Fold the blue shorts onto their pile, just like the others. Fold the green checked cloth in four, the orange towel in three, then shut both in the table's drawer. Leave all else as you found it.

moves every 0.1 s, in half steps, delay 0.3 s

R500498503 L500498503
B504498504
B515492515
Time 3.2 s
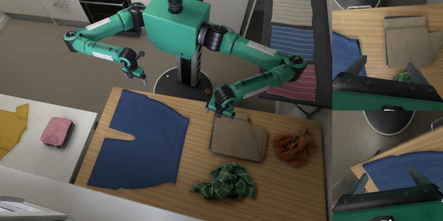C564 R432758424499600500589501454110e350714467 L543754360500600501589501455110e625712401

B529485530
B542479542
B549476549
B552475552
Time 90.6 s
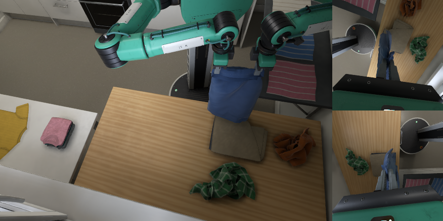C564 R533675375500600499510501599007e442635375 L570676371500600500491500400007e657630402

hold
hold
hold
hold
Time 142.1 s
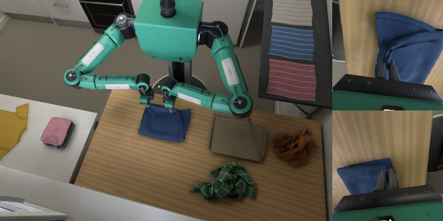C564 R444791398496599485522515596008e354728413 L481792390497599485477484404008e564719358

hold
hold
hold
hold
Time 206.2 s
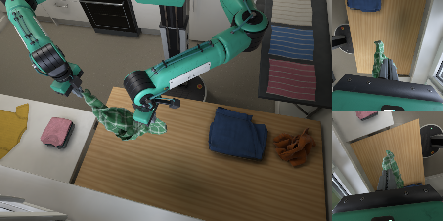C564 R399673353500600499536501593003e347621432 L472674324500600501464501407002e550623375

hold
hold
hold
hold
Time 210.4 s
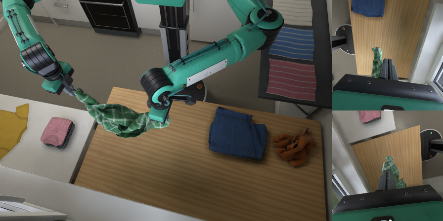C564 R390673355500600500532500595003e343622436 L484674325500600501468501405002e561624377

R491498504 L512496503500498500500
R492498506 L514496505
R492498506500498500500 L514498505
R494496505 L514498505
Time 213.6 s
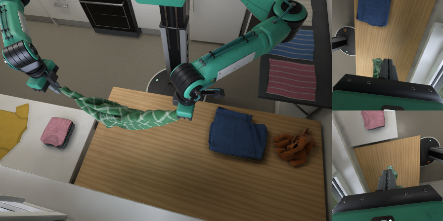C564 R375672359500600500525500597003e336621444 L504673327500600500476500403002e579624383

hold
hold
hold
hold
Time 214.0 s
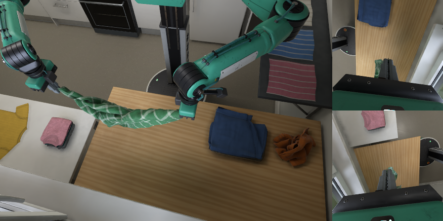C564 R374672359500600500524500597003e336622445 L506673328500600500477500403002e580624383

hold
hold
hold
hold
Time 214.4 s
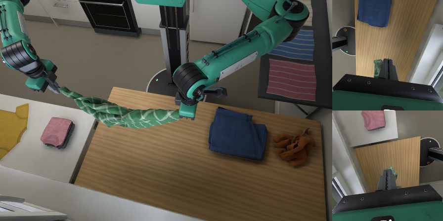C564 R374672359500600500524500597003e336622445 L505673328500600500477500403002e580624383

hold
hold
hold
hold
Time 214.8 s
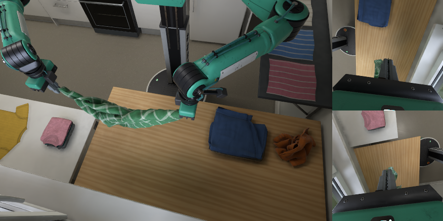C564 R374672359500600500524500597003e336621445 L505673328500600500477500403002e580624383

hold
hold
hold
hold
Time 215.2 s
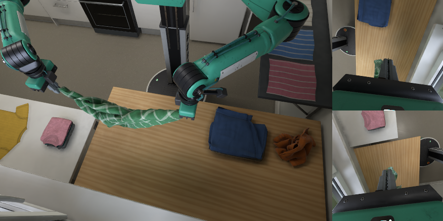C564 R374672359500600500524500597003e336621445 L505673328500600500477500403002e580624383

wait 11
R500504503 L501504502
R500516503e504518495 L501516502e493516497
R501530504e504532495 L501530502e493530497
R502540503e505544494 L500542503e493544497
R501548502e505550494 L500548503e493550497
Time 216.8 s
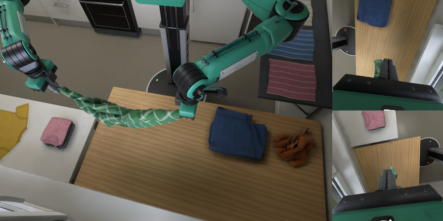C564 R374673359500600500524500597003e336622445 L505674328500600500477500403002e580624383

R501554502e505554494 L501554502e496554498
R500552503e504552495 L502550503e496552498
R501542504e504546495 L502542503e495546496
R501534504e504540495 L501534504e493538497
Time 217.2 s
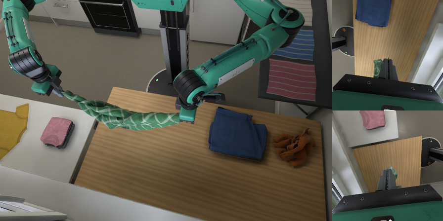C564 R374681359500600500524500597003e336630445 L505682328500600500477500403002e580632383

R501534504e505538494 L501534504e493538497
R501538502e505542494 L500538503e493542497
R501544502e505548494 L501544502e493548497
R501546502e505550494 L501546502e493550497
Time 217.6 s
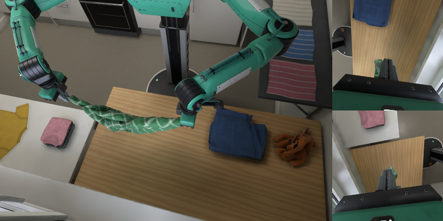C564 R374691359500600500524500597003e336639445 L506692328500600500477500403002e580641383

R500546503e504550495 L501546502e493550497
R500544503e504548495 L500544503e493550497
R501540504e504546495 L500540503e493548497
R502540503e505546494 L501542504e493546497
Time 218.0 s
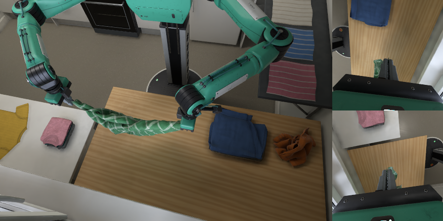C564 R374701359500600500524500597003e336648445 L505702328500600500477500403002e580651383

R501540502e505548494 L502542503e496546498
R501536502e505546494 L501536502e493544497
R501526502e504536495 L501524502e493536497
R501512502e504518495 L500510503e494518499
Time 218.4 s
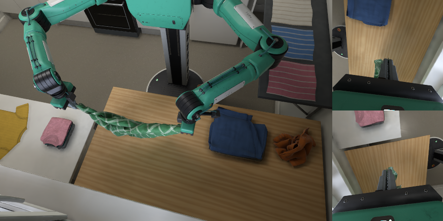C564 R374710359500600500524500597003e336658445 L505711328500600500477500403002e580660383

hold
R501498504 L502500503
hold
L501500502
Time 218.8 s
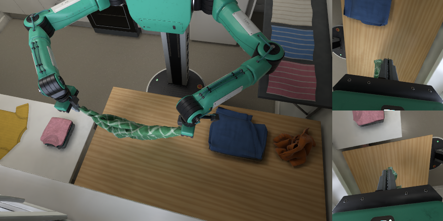C564 R374716359500600500524500597003e336665444 L505717327500600500477500403002e580667383

hold
hold
hold
R502508496 L500502497
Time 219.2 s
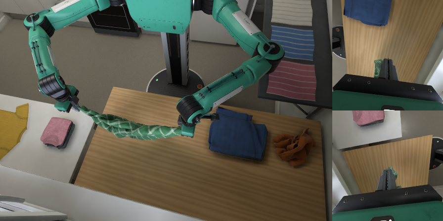C564 R374716359500600500524500597003e336665445 L505717328500600500477500403002e580667383

R502518489 L499506491
R502530482 L497512485
R501538477 L494516482
R501546474498498501500 L494518477498500501500
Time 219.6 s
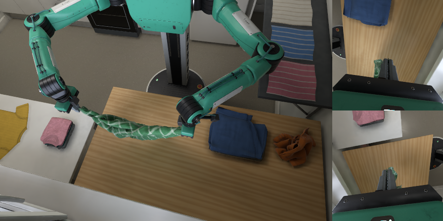C564 R374717358500600500524500597003e336665444 L505717327500600500477500403002e580667383

R503548473 L492518476
R501550474 L495518476
R502550476 L494518477
R500552480 L492520479
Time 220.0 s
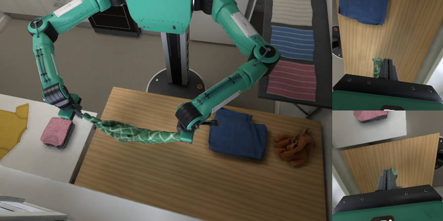C564 R374726353500600500523500597003e339669440 L504721322500600500477500403002e577669382

R500554480e524524475 L493522480
R500556483e524522475 L493522480
R501554484 L495520479
R499554488 L493522480
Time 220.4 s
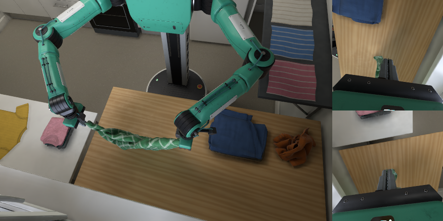C564 R375737347500600500523500597003e343674436 L503726317500600500477500403002e572671380

R499554488 L492522481
R499554488 L493522483
R499556488 L494522485
R499556488 L494524485
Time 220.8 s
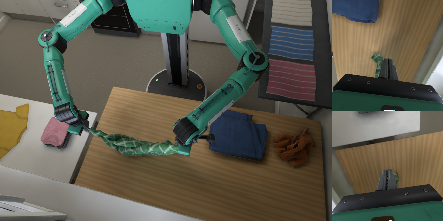C564 R374749344500600500523500597003e347679433 L501731312500600500477500403002e568673379

R500556490 L493524483
R500556493 L491522484
R501556492e532528479 L492522486
R501558494e534528478 L493524487
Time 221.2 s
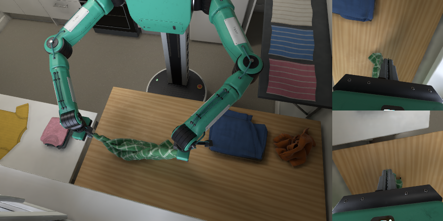C564 R374761341500600500523500597003e351686430 L500736308500600500477500403002e563676378

R502554496 L492524489
R500550500 L493522490
R500544500 L494518492
R498532501 L496514495
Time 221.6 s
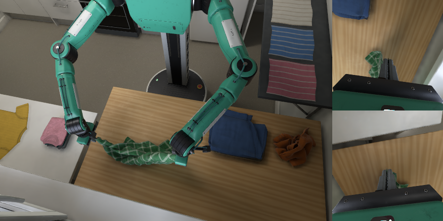C564 R374774339500600500523500597003e356691427 L498742305500600500477500403002e558678377

R500522503 L499508498
R501508502 L498502501
R502502503
hold
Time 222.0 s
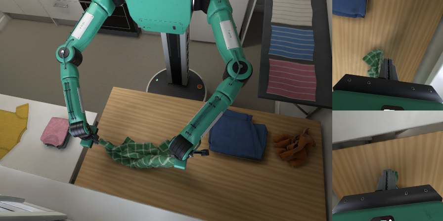C564 R374783338500600500523500597003e360697426 L497746303500600500477500403002e555680376

hold
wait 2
L504510499e487498499
L508522497e486508501
L512536496e482520498
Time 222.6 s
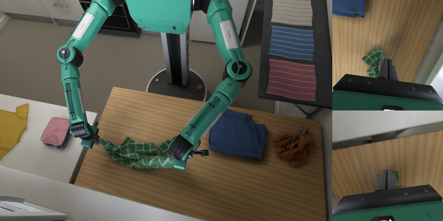C564 R374784338500600500523500597003e360698426 L497746302500600500477500403002e554681376

L516546496
L520554493
L521558495
L522560496
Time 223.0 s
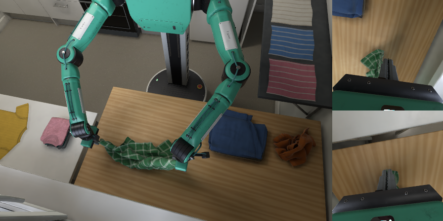C564 R374784338500600500523500597003e360698426 L498752301500600500477500403002e553682376

L522560496
L520558498
L522558499
L524558502
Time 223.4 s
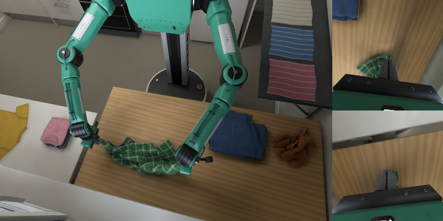C564 R374784338500600500523500597003e360698426 L503764300500600500477500403002e552688377

L525558504
L523552505e481524504
L520544508
L516530508
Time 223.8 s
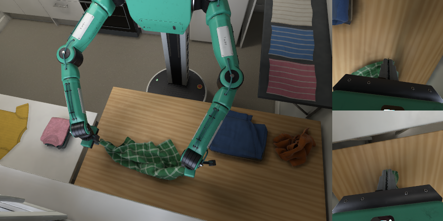C564 R374784338500600500523500597003e360698426 L507777299500600500477500403002e550695378

L510522507
L506508505
hold
hold
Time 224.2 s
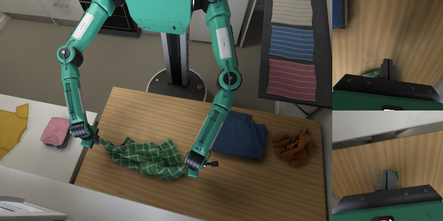C564 R374784338500600500523500597003e360698426 L511786300500600500477500403002e550699380

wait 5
L501496504500500500536
hold
hold
hold
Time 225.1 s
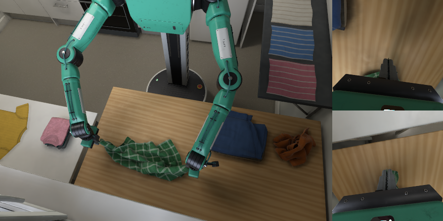C564 R374784338500600500523500597003e360698426 L511787300500600500477500403002e550700380

hold
hold
hold
hold
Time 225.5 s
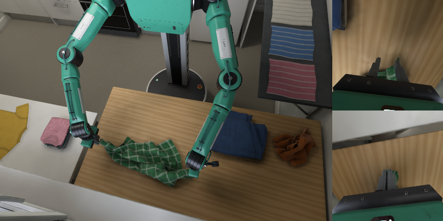C564 R374784338500600500523500597003e360698426 L511787300500600500477500403038e550700380

hold
hold
hold
hold
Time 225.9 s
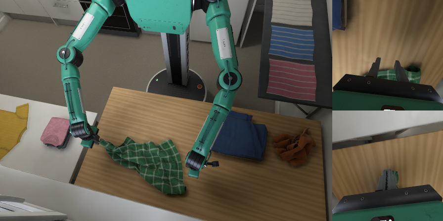C564 R374784338500600500523500597003e360698426 L511787300500600500477500403038e550700380

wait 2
R500496503e507506493 Le492508499
Re505510494 Le496512498
Re501514494 Le499514496
Re501514494 Le499514496
Re499518496 Le502518496
Re499520496 Le502520496
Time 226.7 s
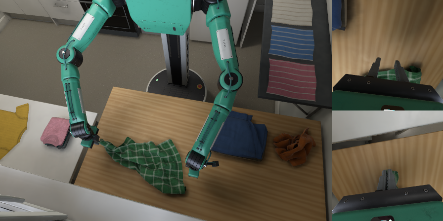C564 R374784338500600500523500597003e359698426 L511787300500600500477500403038e551701380

R501496502e498522497 Le505522496
Re498524497 Le505524496
Re498526497 Le504526495
Re498526497 Le504526495
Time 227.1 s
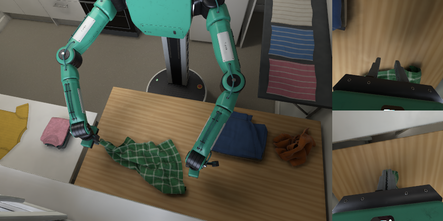C564 R374784338500600500523500597003e357701427 L511787300500600500477500403038e554704379

Re498526497 Le502526496
Re498526497 L501496504e502526496
Re499526496 Le500526497
Re502526496 Le499524496
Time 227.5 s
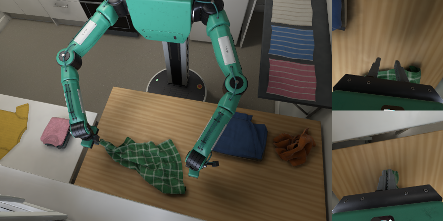C564 R374783338500600500523500597003e355706427 L511787300500600500477500403038e558708379

Re502524496 Le498524497
R500498503e502524496 L500498503e498524497
Re502524496 Le498524497
Re504524495 Le495522496
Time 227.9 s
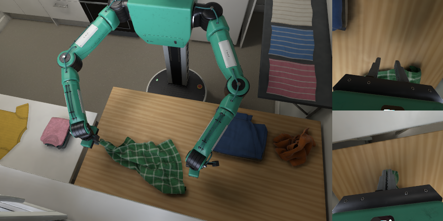C564 R374783338500600500523501597003e353710428 L511787300500600500477500403038e561713378

R501498502e504520495 Le495520496
Re505518494 Le493518497
Re505516494 Le493516497
L500498503
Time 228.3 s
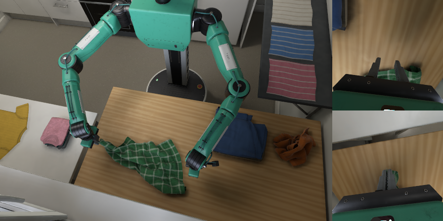C564 R374783338500600500523500597003e352715428 L511787300500600500477500403038e562717378

hold
R500500503
hold
hold
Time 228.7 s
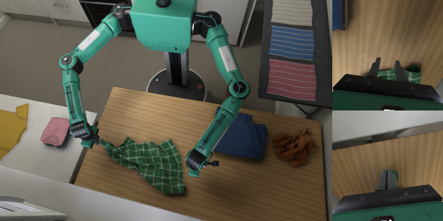C564 R374783338500600500523500597003e351717429 L511787300500600500477500403038e563720378

hold
L500484503500494500500
L499468506500486500500
L496452508500478500500
